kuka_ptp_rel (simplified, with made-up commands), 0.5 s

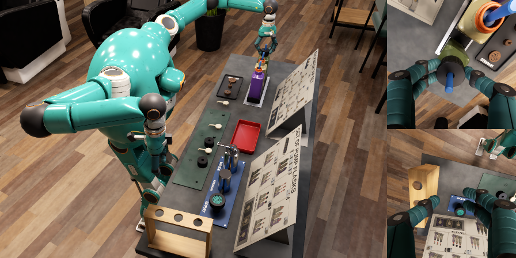R joints 99 121 -78 126 -67 94 102, 269 -434 1092, 0 0 -100, -26 97 0, 36, tips 0 -27 145, 12 26 147, -12 26 147. L joints 66 89 -56 78 -84 88 -146, 461 540 994, 4 1 -100, -87 -49 -4, 34, tips 0 26 145, 12 -24 146, -12 -25 146. Torso joints 482. Base. Camera 572 -1028 1866, -22 69 -69, 95 31 0

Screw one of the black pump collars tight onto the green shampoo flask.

R: GRIP(35.9)
L: PTP_REL {A1 -0.01, A2 0.04, A3 -0.03, A4 0.05, A5 0.03, A6 -0.03, A7 0.01}
L: GRIP(43.7)
L: SET_thumb({thumb_x 0.0, thumb_y 24.4, thumb_z 6.4})
L: SET_index({index_x 0.0, index_y -20.8, index_z 5.4})
L: SET_middle({middle_x 0.0, middle_y -20.7, middle_z 4.9})
